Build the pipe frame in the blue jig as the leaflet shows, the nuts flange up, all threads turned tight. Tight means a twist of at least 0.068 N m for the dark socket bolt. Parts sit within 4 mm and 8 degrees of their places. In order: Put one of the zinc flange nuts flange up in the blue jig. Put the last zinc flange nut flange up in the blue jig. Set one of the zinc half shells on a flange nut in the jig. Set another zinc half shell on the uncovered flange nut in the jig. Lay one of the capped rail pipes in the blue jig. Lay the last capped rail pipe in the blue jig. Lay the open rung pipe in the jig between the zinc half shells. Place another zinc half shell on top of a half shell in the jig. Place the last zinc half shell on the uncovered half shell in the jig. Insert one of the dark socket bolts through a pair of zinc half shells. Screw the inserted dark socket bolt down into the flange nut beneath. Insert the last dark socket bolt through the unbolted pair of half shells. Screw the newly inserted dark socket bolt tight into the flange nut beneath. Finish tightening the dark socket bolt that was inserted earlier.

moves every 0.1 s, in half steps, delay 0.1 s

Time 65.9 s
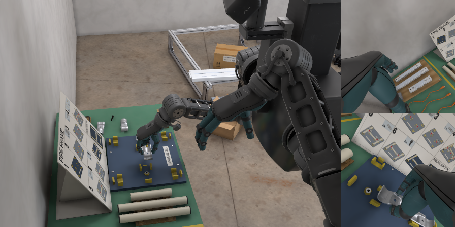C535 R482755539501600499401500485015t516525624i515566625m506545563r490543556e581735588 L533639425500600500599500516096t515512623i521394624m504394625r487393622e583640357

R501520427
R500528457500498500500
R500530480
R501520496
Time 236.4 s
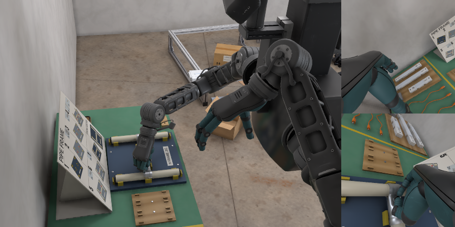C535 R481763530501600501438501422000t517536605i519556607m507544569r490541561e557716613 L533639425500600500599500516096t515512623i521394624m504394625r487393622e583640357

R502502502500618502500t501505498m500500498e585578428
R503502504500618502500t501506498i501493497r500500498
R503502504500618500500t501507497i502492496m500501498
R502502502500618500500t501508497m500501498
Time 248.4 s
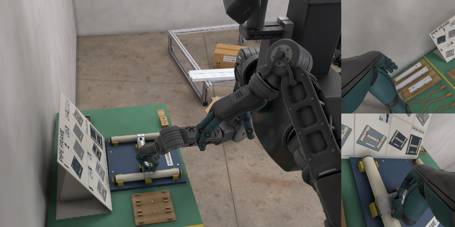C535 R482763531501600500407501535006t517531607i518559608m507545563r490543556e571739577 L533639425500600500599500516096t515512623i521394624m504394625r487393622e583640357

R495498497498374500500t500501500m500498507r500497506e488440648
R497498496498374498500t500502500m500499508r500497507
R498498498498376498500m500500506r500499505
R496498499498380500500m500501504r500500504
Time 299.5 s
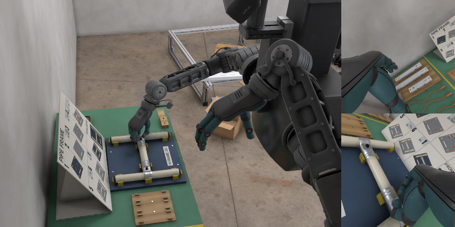C535 R473761574499600501434500425005t517532606i518562608m506543574r490540566e567695630 L533639425500600500599500516096t515512623i521394624m504394625r487393622e583640357

R500510510
hold
hold
hold
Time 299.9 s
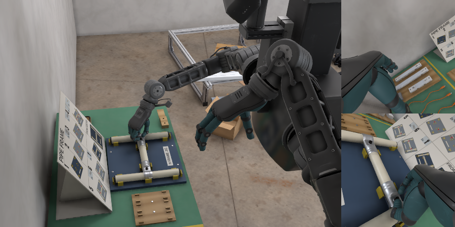C535 R473762575500600501435500424005t517532606i518562608m506543574r490540566e567695630 L533639425500600500599500516096t515512623i521394624m504394625r487393622e583640357

R500502500
hold
hold
R500504500t500504500i501495500
R500506500
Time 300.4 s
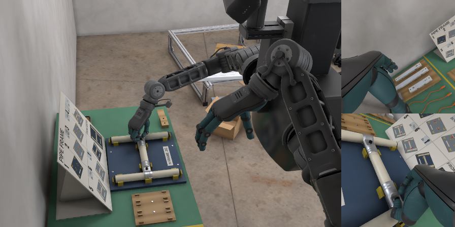C535 R473763575500600501435500424004t517533606i518561608m506543574r490540566e567695630 L533639425500600500599500516096t515512623i521394624m504394625r487393622e583640357

R500506500t500504500i501495500
Rt500499500i500495500
Rt500497500i500495500
Rt500498500i499500500
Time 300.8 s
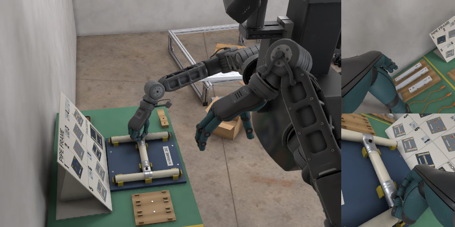C535 R473763575499600500435500424000t517534606i519554608m506543574r490540566e567696630 L533639425500600500599500516096t515512623i521394624m504394625r487393622e583640357

Rt500504498i500498498m500500499r500500499
Ri501498498m500500498r500500498
Rt501505498i501496498m500500497r500500497
Rt501505498i501494497m500500497r500500497
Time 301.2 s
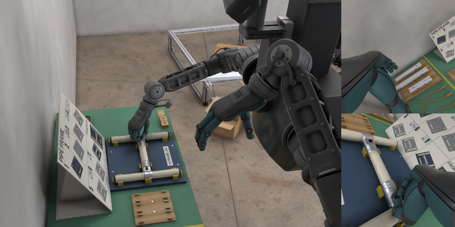C535 R473763575500600501435500424000t517535605i519555607m507543572r490541564e567696630 L533639425500600500599500516096t515512623i521394624m504394625r487393622e583640357

Rm500500497
Rt500506498i501493497r500501498
Rt501507497i502492496m500500498
hold
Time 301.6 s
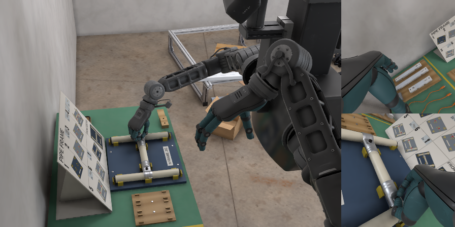C535 R473763575500600501435500424000t518535606i520555608m507543569r490541561e567696630 L533639425500600500599500516096t515512623i521394624m504394625r487393622e583640357

Rt501508497i502491495m500500498r500500499
Rt501510496i501490494
hold
R504504497502502500500t500511495i499490494m500501499r500500499
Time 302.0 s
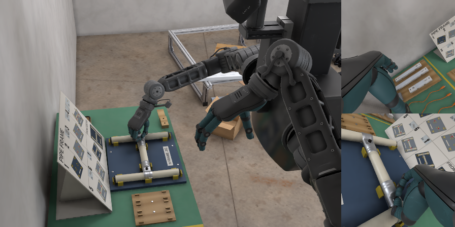C535 R473763575500600500435500424000t518535606i520554608m507543567r490541560e567696630 L533639425500600500599500516096t515512623i521394624m504394625r487393622e583640357

R502504500500520500500
R502504500500540500500t501512494i501488493m500501499r500501498
R504504499500554500500
R504506499500556500500t502513493i500488492m500500499
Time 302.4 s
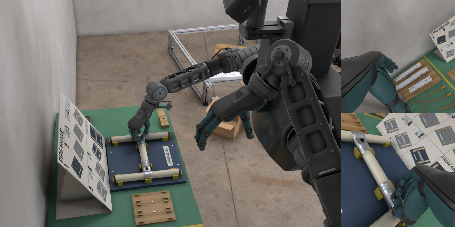C535 R473763575500600501419501441000t517535606i520554608m507545566r490542558e570697629 L533639425500600500599500516096t515512623i521394624m504394625r487393622e583640357

R502506500500556500500t503514493i502487491r500500499
R502504500500556500500
R502504500500556500500t503515492i503486490m500500499
R502504500500552500500
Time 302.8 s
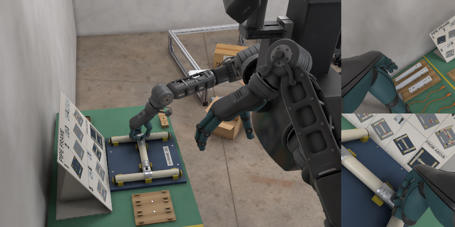C535 R473763576501600501403501475000t517535606i519554608m507544565r490542557e577708623 L533639425500600500599500516096t515512623i521394624m504394625r487393622e583640357

R502504500500534500500t503516491i503485489m500500498r500501499
R502504500500516500500t504517490
hold
hold
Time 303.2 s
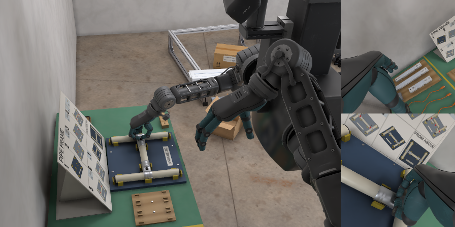C535 R473763576501600500400501491000t517535606i519554608m507544563r490543557e579713619 L533639425500600500599500516096t515512623i521394624m504394625r487393622e583640357

R502504498500520500500
R502504498500538500500
R502504498500550500500
R504504497500552500500
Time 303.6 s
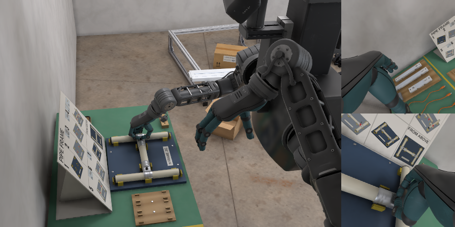C535 R473763576501600500401501516000t517535606i519554608m507544563r490543557e580719613 L533639425500600500599500516096t515512623i521394624m504394625r487393622e583640357

R504504497502552500500
R504504497502548500500
R502504498500532500500
hold
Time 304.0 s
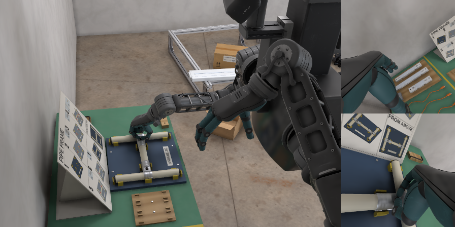C535 R474763576501600500409501541000t517535606i519554608m507544563r490543557e579726604 L533639425500600500599500516096t515512623i521394624m504394625r487393622e583640357

Ri503484488m500501499r500500499
hold
hold
R500500498
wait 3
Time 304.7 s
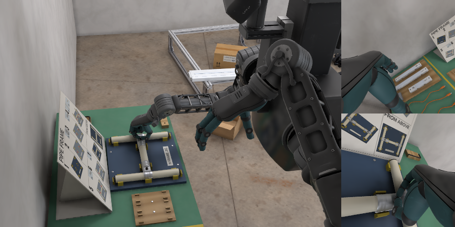C535 R474763576501600500409501542000t517535606i519554608m507545562r490543556e578727603 L533639425500600500599500516096t515512623i521394624m504394625r487393622e583640357

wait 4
Rt503512494i502488492
Rt501504498i501496498
Rt500499500i500501500
Rt500496500i499504500
Rt500495502i499505500
Rt500498500i499506500m500500501r500500501
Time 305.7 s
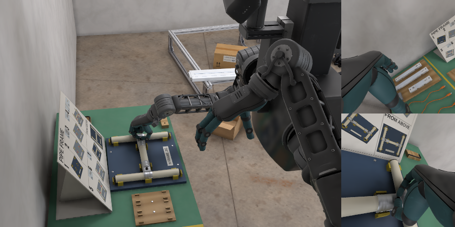C535 R474763576501600500409501542005t517532607i519558608m507545562r490543556e578727603 L533639425500600500599500516096t515512623i521394624m504394625r487393622e583640357

Rt500501500m500499505r500498504
R500500502r500498504
Rm500499506r500499505
Rm500499505r500499505
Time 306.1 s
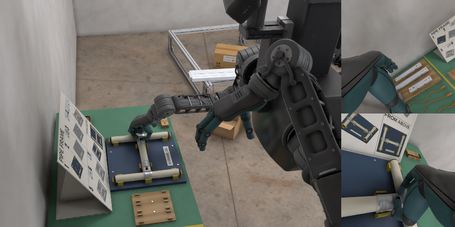C535 R474763576501600500409501542005t517533607i518561608m507544568r490541560e578727603 L533639425500600500599500516096t515512623i521394624m504394625r487393622e583640357

R502500500500490500500m500499505r500499505
R502500498500448500500m500500504
R500500498500404500500r500500502
R498498502500386500500
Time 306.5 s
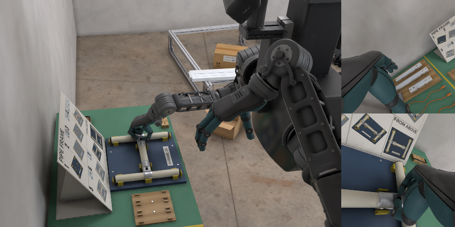C535 R474763576501600501400501500004t517533607i518561608m507544574r490540565e580719613 L533639425500600500599500516096t515512623i521394624m504394625r487393622e583640357

R498498500500388500500r500500501
R497498496498398500500
R498500498498406500500e441404555
R496498501498416500500
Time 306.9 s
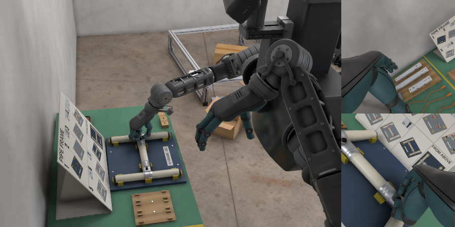C535 R473763575500600502419501442004t517533607i518561608m507544574r490540566e570697629 L533639425500600500599500516096t515512623i521394624m504394625r487393622e583640357

R498498500498444500500
R500498498
hold
hold
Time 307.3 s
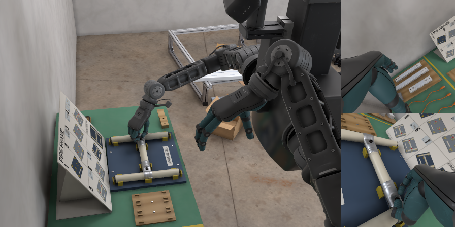C535 R473763575500600501436500424004t517533607i518561608m507544574r490540566e566693631 L533639425500600500599500516096t515512623i521394624m504394625r487393622e583640357

R500500500500500500500
R500502500t500504500i500495500
R500504500
R500506500i500495500
R502504500t501498500i501495500
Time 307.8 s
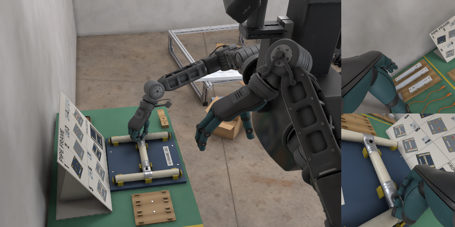C535 R473763575500600501436500424000t517535607i518557608m507544574r490540566e566693631 L533639425500600500599500516096t515512623i521394624m504394625r487393622e583640357

Ri501495500
Rt500500499i500498499
Rt500503498i500497498m500500499r500500499
Rt500505498i500497498m500500498r500500498
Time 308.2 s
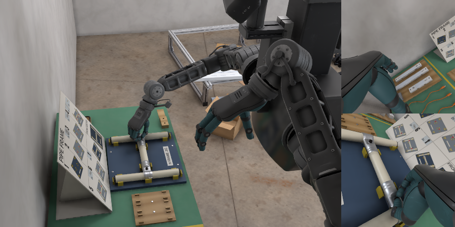C535 R473763575500600501435500424000t518534606i519554608m507544574r490540566e566693631 L533639425500600500599500516096t515512623i521394624m504394625r487393622e583640357

Ri501496498r500500497
Ri501495498m500500498
Rt501505498m500500498r500501498
Rt501506498i501494497m500500498
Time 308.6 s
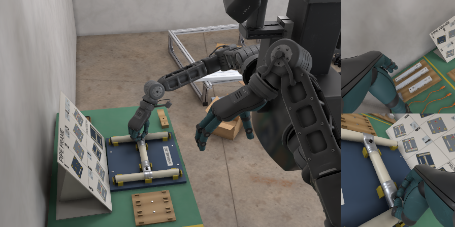C535 R473763575500600501435500424000t517535606i519554608m507544571r490540563e566693631 L533639425500600500599500516096t515512623i521394624m504394625r487393622e583640357

Rt501507497m500500498r500501498
Ri501493496
hold
Rt501508496i502492495m500500499r500500499
hold
Rt501510495i502491494m500500498r500500499
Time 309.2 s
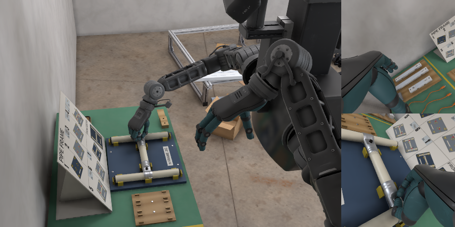C535 R473763575500600501435500424000t517535606i520554608m507544568r490541560e566693631 L533639425500600500599500516096t515512623i521394624m504394625r487393622e583640357

R502504500500510500500
R504504499500530500500t501511495i500490494r500500499
R504504499500546500500
R506504499500554498500t502512494i499489493m500500499r500501499
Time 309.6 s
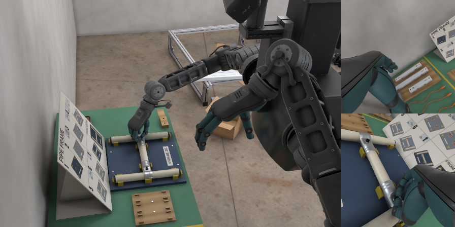C535 R473763576500600501423500436000t517536606i524553607m507544567r490541559e568694631 L533639425500600500599500516096t515512623i521394624m504394625r487393622e583640357

R506504497500556498500
R504504497500556500500t503513493i498488492m500500498r500500499
R502504500500556502500
R502504502500556502500t505514492i502486491r500500499
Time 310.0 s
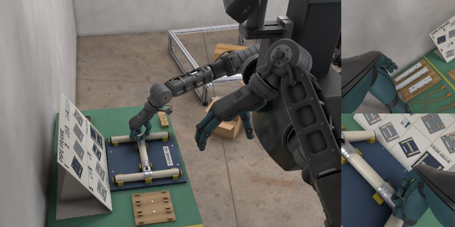C535 R473763576501600501406501465000t515536606i520554608m507544565r490542558e575703626 L533639425500600500599500516096t515512623i521394624m504394625r487393622e583640357

R502504502500548500500
R502504500500528500500t505515491i502485490m500501499r500501499
hold
Rt505517490i503484489m500501499r500501499
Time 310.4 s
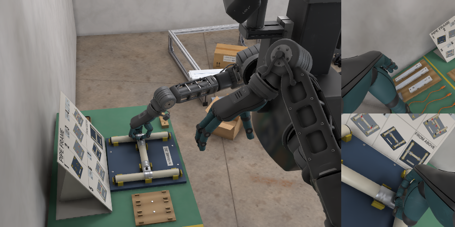C535 R473763576500600500400500491000t516536606i519554608m507545564r490543557e578711620 L533639425500600500599500516096t515512623i521394624m504394625r487393622e583640357

hold
R502504500500502500500
R502504500500518500500
R502504502500536500500
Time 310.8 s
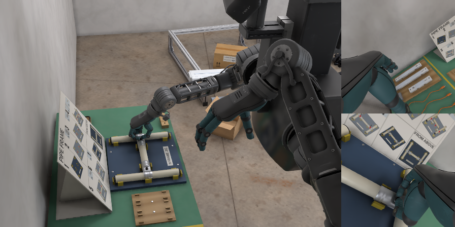C535 R473763576500600500400500492000t516536606i519554608m507545564r490543557e578712619 L533639425500600500599500516096t515512623i521394624m504394625r487393622e583640357

R504504499500548500500
R504504499500550500500
R504504499500552500500
R504504499500550500500
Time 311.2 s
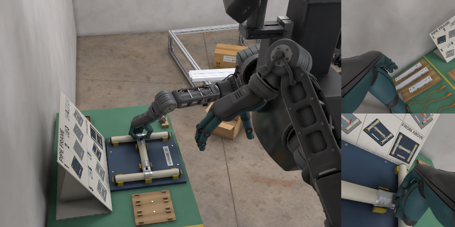C535 R473763576500600500403500523000t515536606i519554608m507545564r490543557e579722610 L533639425500600500599500516096t515512623i521394624m504394625r487393622e583640357

R504504499500534498500
Rt506517490m500500499r500500499
hold
hold
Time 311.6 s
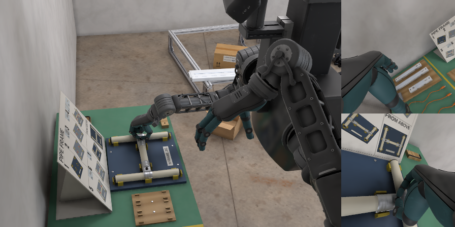C535 R474763576501600500409501541000t515536606i519554608m507545563r490543556e578725605 L533639425500600500599500516096t515512623i521394624m504394625r487393622e583640357

R502500500
hold
hold
hold
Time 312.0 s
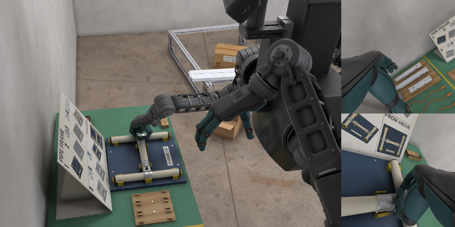C535 R474763576501600500409501541000t516536606i519554608m507545563r490543556e578725605 L533639425500600500599500516096t515512623i521394624m504394625r487393622e583640357

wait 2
Rt507517490
hold
Rt505513493i502488492
Rt501505498i500495498
Rt499499500i500501500
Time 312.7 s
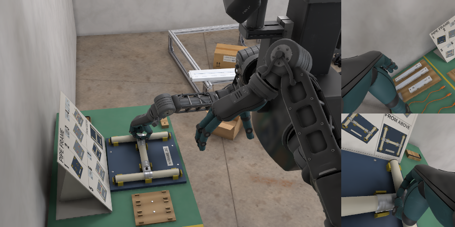C535 R474763576501600500409501542000t517536606i519555608m507545563r490543556e578725605 L533639425500600500599500516096t515512623i521394624m504394625r487393622e583640357

Rt499496500i499503500
Rt500494501i500505499
Rt500497500i500504500
Rt501500500i500504500m500499503r500499503
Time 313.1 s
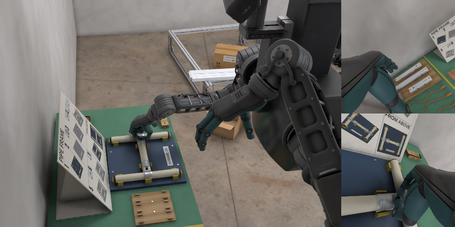C535 R474763576501600500409501542006t516531607i519559608m507545563r490543556e578725605 L533639425500600500599500516096t515512623i521394624m504394625r487393622e583640357

Rm500499506r500498506
Rt501501500r500497507
Rm499500506r500498506
R500498500500492500500m499500505r500499504
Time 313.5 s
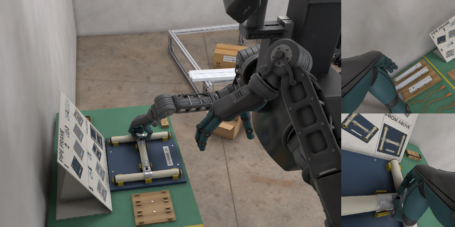C535 R474763576501600500409501542005t517533606i519561608m507544568r490541562e578725605 L533639425500600500599500516096t515512623i521394624m504394625r487393622e583640357

R500500500500454500500m500499505
R500500500502410500500r500500502
R500500502502388500500r500500501
R498498500500388500500
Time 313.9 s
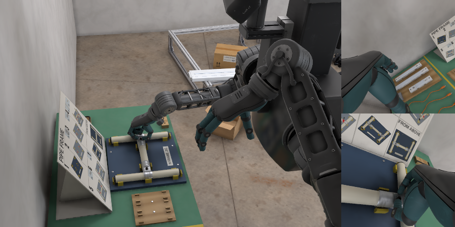C535 R474763576501600502400502493005t517533606i519561608m507543574r490540566e578712619 L533639425500600500599500516096t515512623i521394624m504394625r487393622e583640357

R498498498498398500500
R498498498498408500500e439396558
R498498500498416500500
R498498500498442500500i499500500e456454516
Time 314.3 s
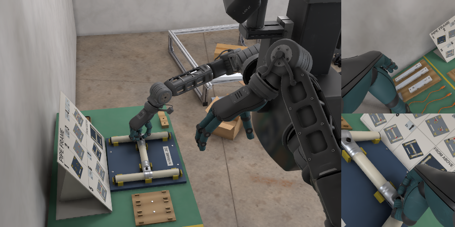C535 R473763575500600502426501433005t517533606i519561608m507543574r490540566e567692631 L533639425500600500599500516096t515512623i521394624m504394625r487393622e583640357

R498500500498472500500
hold
hold
hold
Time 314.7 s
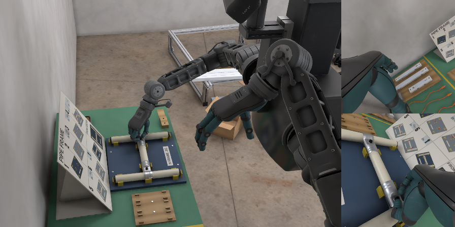C535 R473763575500600501435500424005t517533606i518561608m507543574r490540566e565690632 L533639425500600500599500516096t515512623i521394624m504394625r487393622e583640357

R500502500t501505500i501495500
R502504500
R502504500i501495500
Rt500497500i500495500
R502504498i500495500
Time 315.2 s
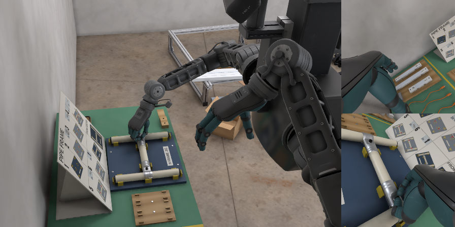C535 R473763575499600501435500424000t518536607i519556608m507543574r490540566e565690632 L533639425500600500599500516096t515512623i521394624m504394625r487393622e583640357

Rt500502498i500497498m500500499r500500499
Rt500503498m500500498r500500498
Rt501505498i501497498
Rm500500498r500501498
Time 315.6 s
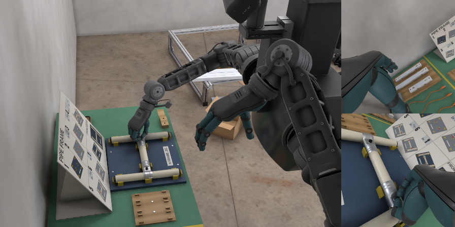C535 R473763575500600501435500424000t518535606i519555607m507543573r490540565e565690632 L533639425500600500599500516096t515512623i521394624m504394625r487393622e583640357

Rt500503499i501495498m500500498
Rt500504498r500501498
Rt500505498i501494497m500501498
hold
Rt500506497i501493496m500500498r500500499
hold
Rt501508497i502492496r500500499
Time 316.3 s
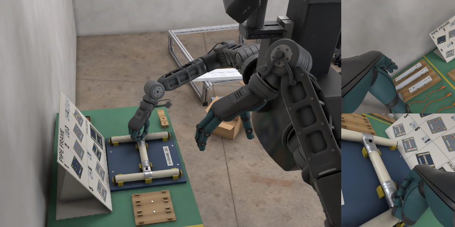C535 R473763575500600501435500424000t517535606i519555608m507544569r490541561e565690632 L533639425500600500599500516096t515512623i521394624m504394625r487393622e583640357

hold
R502504500500504498500t501509496i501491495m500500499r500500498
R504504499500522498500
R504504499500540500500t501510495i501490494m500501498
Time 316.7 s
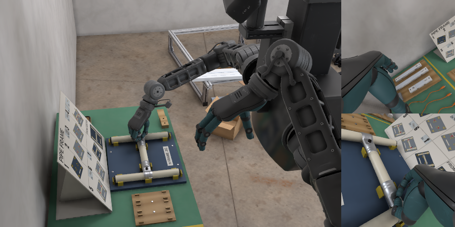C535 R473763575500600501431501428000t517535606i519555608m507543568r490541560e565690632 L533639425500600500599500516096t515512623i521394624m504394625r487393622e583640357

R504504499500552500500
R504504499500556500500t503511494i503489493r500501499
R504504499500556500500
R504504499500556500500t503512493i503487492m500500499
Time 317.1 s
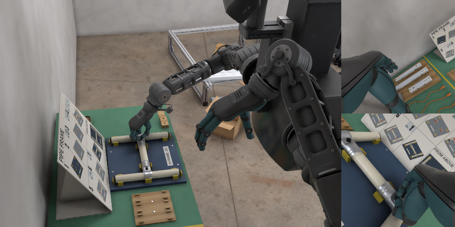C535 R473763575501600501410501457000t516535606i519555608m507544566r490542559e571696630 L533639425500600500599500516096t515512623i521394624m504394625r487393622e583640357

R504504499500556500500
R504504499500554500500t504514492i503486491m500500498r500500499
R504504499500536500500
hold
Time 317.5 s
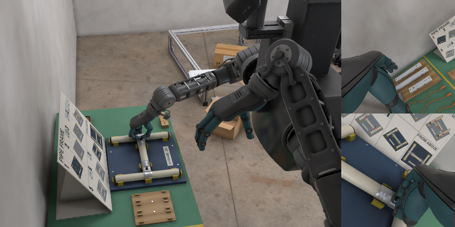C535 R473763576501600501401501490000t515535606i519555608m507545565r490542558e576707623 L533639425500600500599500516096t515512623i521394624m504394625r487393622e583640357

Rt505516491i503485489r500501499
hold
Rt506517491i503484489m500500499r500501499
R504504497500512500500
R504504497500530500500
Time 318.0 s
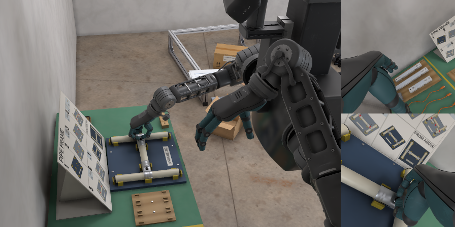C535 R473763576501600501400501493000t515535606i519555608m507544564r490543556e577709622 L533639425500600500599500516096t515512623i521394624m504394625r487393622e583640357

R504504497500544500500
R504504497500550500500
R504504497500552500500
R504504497500552500500
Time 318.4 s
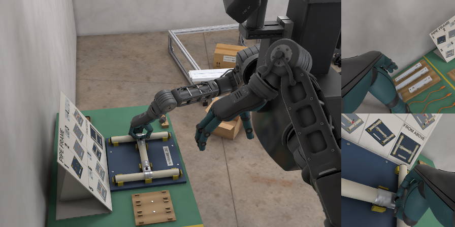C535 R473763576501600501402501521000t515535606i519554608m507544563r490543556e578718613 L533639425500600500599500516096t515512623i521394624m504394625r487393622e583640357

R503504495500540500500
R503504493500522500500
hold
Rt507517490m500501499r500500499
